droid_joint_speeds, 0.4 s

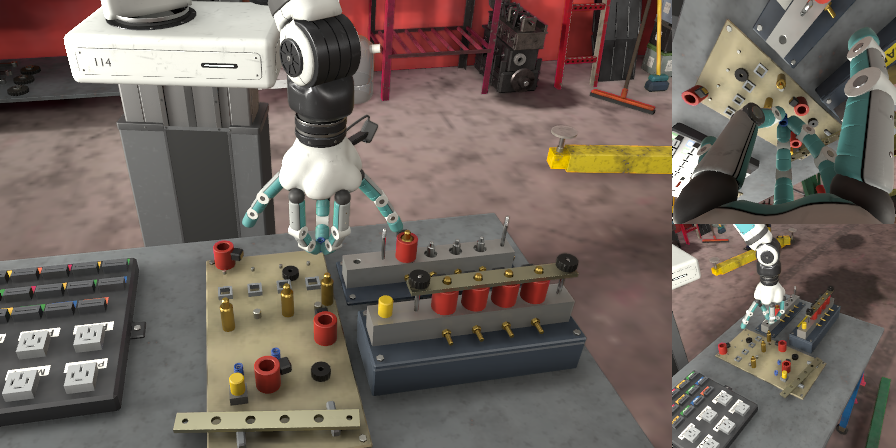R joints -41 31 114 0 35 39, 425 312 995, 0 0 -100, 100 3 0, 8, tips 0 -11 147, 98 -32 141, 7 9 147, -8 10 147, -99 -33 140. Torso joints 804. Camera 1068 368 1477, -81 -5 -58, -6 100 1

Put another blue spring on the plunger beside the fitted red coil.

[-0.47, 0.11, -0.21, 0.02, 0.09, 0.18, 1.00, 0.000, 0.000, 0.000, 0.000, 0.000, 0.000, 0.000, 0.000, 0.000, 0.000, 0.000, 0.000, 0.004, 0.003, 0.002, 0.000]
